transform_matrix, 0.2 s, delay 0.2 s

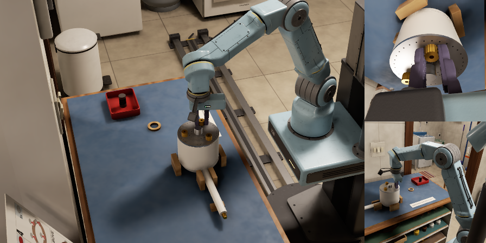R 531 178 1034, 1 0 -100, -97 24 -1, 16. Camera 911 1550 2172, -18 -76 -62, -97 26 -3
matrix: -0.238 -0.971 0.009 0.531 -0.971 0.238 0.001 0.178 -0.003 -0.008 -1.000 1.034; gripper: 0.016

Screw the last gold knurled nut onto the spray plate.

matrix: -0.881 -0.474 -0.001 0.527 -0.474 0.881 0.001 0.172 0.001 0.001 -1.000 1.035; gripper: 0.026
